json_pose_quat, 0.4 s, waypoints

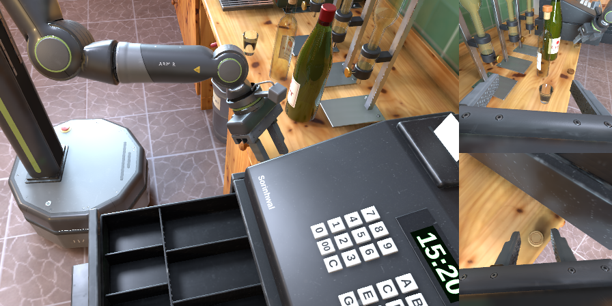R 615 -506 41, 45 -40 -80, -66 -75 0, 46. L 603 5 173, 46 -83 -31, -88 -47 -7, 110. Camera 444 -969 631, 10 63 -77, 99 -10 5
{"right": {"position": [0.615, -0.506, 0.041], "rotation": [0.114, 0.886, -0.335, 0.298], "gripper": 0.046}, "left": {"position": [0.603, 0.005, 0.173], "rotation": [0.277, 0.683, -0.435, 0.517], "gripper": 0.110}}

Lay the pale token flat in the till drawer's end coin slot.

{"right": {"position": [0.619, -0.509, 0.014], "rotation": [0.097, 0.901, -0.336, 0.258]}, "left": {"rotation": [0.277, 0.682, -0.435, 0.517]}}
